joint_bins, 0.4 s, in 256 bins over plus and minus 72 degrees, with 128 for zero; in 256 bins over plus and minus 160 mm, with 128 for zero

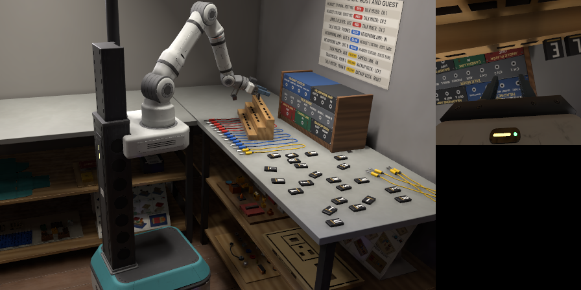R joints -20 39 117 44 -51 -11, 698 108 174, 90 -24 -36, 30 95 11, 44. Torso joints 519. Base. Camera -636 -1766 796, 46 81 -38, 88 -48 3

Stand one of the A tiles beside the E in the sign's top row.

157 121 125 105 183 125 102 128 128 128 128
